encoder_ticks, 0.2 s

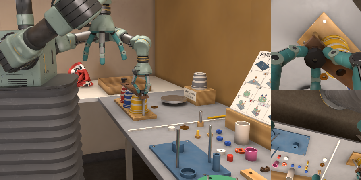R joints 117 42 -78 123 -102 128 131, 342 -170 370, 0 0 -100, 0 100 0, 142, tips 0 -82 147, 71 41 147, -71 41 147. L joints 105 46 -114 99 -108 90 -159, 508 273 150, 0 0 -100, -100 4 0, 28, tips 0 22 146, 21 -11 146, -18 -11 146. Torso joints 390. Base. Camera 413 -1198 473, 4 98 -21, 100 -4 -2
3376,2522,1159,3446,882,3510,3540,142,0,-82,147,71,41,147,-71,41,147,3243,2569,752,3177,814,3077,244,28,0,22,146,21,-11,146,-18,-11,146,390,0,0,2048

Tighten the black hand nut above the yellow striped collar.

3376,2522,1159,3447,882,3510,3540,142,0,-82,147,71,41,147,-71,41,147,3241,2569,757,3177,812,3081,294,15,0,23,146,22,-11,146,-19,-11,146,390,0,0,2048
